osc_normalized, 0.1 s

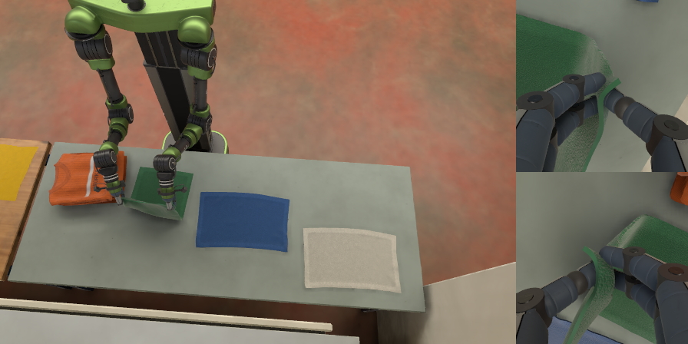R 612 -118 1011, 24 0 -97, -88 -42 -22, 0, tips 0 -5 141, 12 6 144, -12 8 145. L 614 120 1011, 24 0 -97, 96 17 24, 0, tips 0 6 145, 12 -5 147, -12 -5 147. Base. Camera 1107 542 2599, -40 -2 -91, -9 100 2

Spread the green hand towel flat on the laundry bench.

[0.066, -0.002, -0.066, -0.002, 0.021, 0.001, 1.00, 0.000, 0.000, 0.000, 0.000, 0.000, 0.000, 0.000, 0.000, 0.000, 0.067, -0.003, -0.065, 0.000, 0.018, -0.002, 1.00, 0.000, 0.000, 0.000, 0.000, 0.000, 0.000, 0.000, 0.000, 0.000, 0.000, 0.000, 0.000]
